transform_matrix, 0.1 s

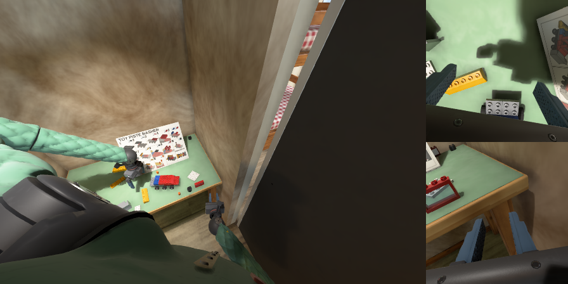R 504 210 -7, 82 47 -33, 48 -88 -5, 35. L 358 682 89, -10 4 -99, 96 27 -9, 110. Base. Head 25 45. Camera 130 43 913, 64 30 -71, 42 -91 0
right matrix: 0.313 0.477 0.821 0.504 0.114 -0.877 0.466 0.210 0.943 -0.052 -0.329 -0.007; gripper: 0.035
left matrix: -0.262 0.960 -0.103 0.358 0.963 0.267 0.041 0.682 0.067 -0.089 -0.994 0.089; gripper: 0.110
base: 0.000 0.000 0.000
head: 0.437 0.786

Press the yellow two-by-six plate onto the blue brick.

left matrix: -0.160 0.983 -0.094 0.316 0.987 0.162 0.015 0.729 0.030 -0.091 -0.995 0.078
head: 0.434 0.785
